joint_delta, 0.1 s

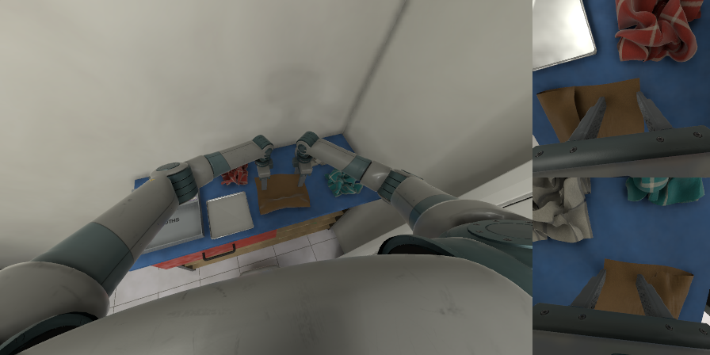R joints 34 34 -54 85 47 -84 -47, 573 -278 803, -1 -1 -100, -100 8 1, 63. L joints 55 -5 -87 54 58 -74 -29, 592 -99 803, 0 0 -100, 100 -3 0, 64. Torso joints 900. Base. Head -12 58. Camera 124 -17 1610, 51 -11 -85, -21 -98 0

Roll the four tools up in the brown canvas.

R496497498492496509497500 L495496499488497508495500
